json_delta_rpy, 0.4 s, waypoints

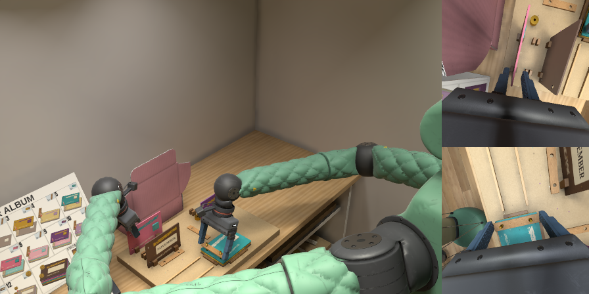R 659 275 892, -9 33 -94, 96 28 1, 96. L 815 481 938, 14 -31 -94, -95 -30 -4, 26. Camera -368 818 1942, 75 -42 -51, -50 -87 -2

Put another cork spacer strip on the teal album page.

{"right": {"position": {"x": -0.4, "y": 0.0, "z": -12.8}, "grip": 0.78}, "left": {"position": {"x": 0.5, "y": 0.2, "z": 0.0}}}
